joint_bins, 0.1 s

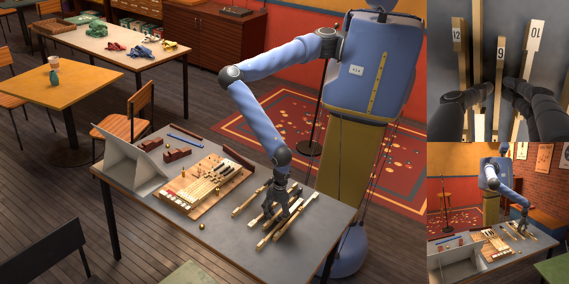R joints 82 36 -117 99 -60 -11 -106, 697 -215 28, -1 0 -100, -22 -98 1, 17, tips 0 -20 177, 15 19 178, -15 19 178. Torso joints 860. Base. Camera 1999 87 1293, -75 -37 -55, -45 89 2

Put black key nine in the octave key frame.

128 128 128 128 128 128 128 16 128 130 128 128 126 128 128 126 128 128 128 128 128
